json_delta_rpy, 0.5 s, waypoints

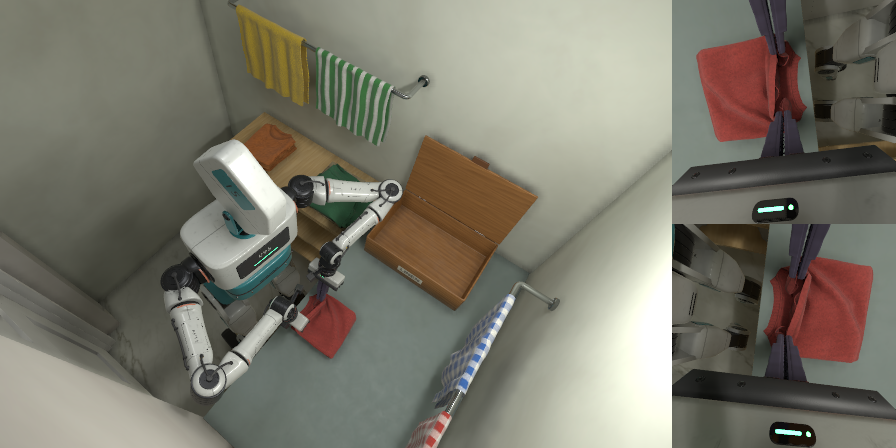R 298 -13 855, 2 21 -98, 99 14 5, 3. L 285 114 853, 9 -25 -97, -99 -14 -5, 3. Base. Camera 658 -278 2303, -33 39 -86, 71 70 5

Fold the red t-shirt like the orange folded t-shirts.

{"right": {"position": {"x": 3.9, "y": -0.3, "z": -1.6}, "rotation": {"roll": 0.6, "pitch": -0.8, "yaw": 0.0}, "grip": 0.00}, "left": {"position": {"x": 12.8, "y": 3.0, "z": 1.5}, "rotation": {"roll": -0.1, "pitch": -0.9, "yaw": -0.1}, "grip": 0.00}}
